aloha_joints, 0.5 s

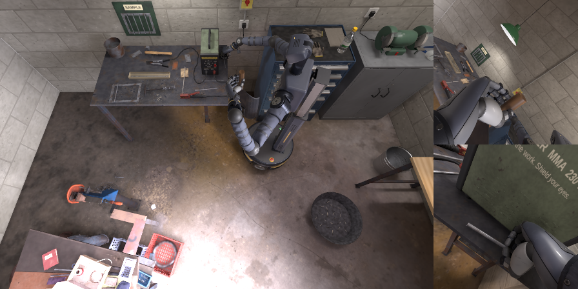R joints 55 52 -66 55 112 -34 -49, 669 -416 802, 18 9 -98, 88 43 20, 0, tips 17 39 106, 18 57 108, 7 44 67, -10 42 59, -21 40 54. L joints 47 71 17 101 142 -77 70, 333 313 1420, -29 -96 0, -96 29 0, 19, tips 14 -30 124, 23 -64 125, 3 -63 125, -13 -61 123, -28 -61 110. Torso joints 680. Base. Camera 172 1074 2280, 15 -38 -91, -94 -35 -1
[0.821, 1.230, 0.298, 1.770, 2.482, -1.348, 1.219, 0.19, 0.014, -0.030, 0.124, 0.023, -0.064, 0.125, 0.003, -0.063, 0.125, -0.013, -0.061, 0.123, -0.028, -0.061, 0.110, 0.953, 0.916, -1.153, 0.968, 1.948, -0.589, -0.851, 0.00, 0.017, 0.039, 0.106, 0.018, 0.057, 0.108, 0.007, 0.044, 0.067, -0.010, 0.042, 0.059, -0.021, 0.040, 0.054, 0.680, 0.000, 0.000, 0.000]

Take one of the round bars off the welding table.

[0.818, 1.231, 0.302, 1.771, 2.483, -1.346, 1.222, 0.04, 0.020, -0.064, 0.109, 0.021, -0.045, 0.118, 0.003, -0.055, 0.121, -0.013, -0.056, 0.121, -0.028, -0.061, 0.110, 1.054, 1.109, -1.184, 1.263, 1.807, -0.645, -0.569, 0.00, 0.020, 0.051, 0.099, 0.021, 0.046, 0.101, 0.007, 0.045, 0.064, -0.010, 0.043, 0.058, -0.022, 0.041, 0.052, 0.680, 0.000, 0.000, 0.000]
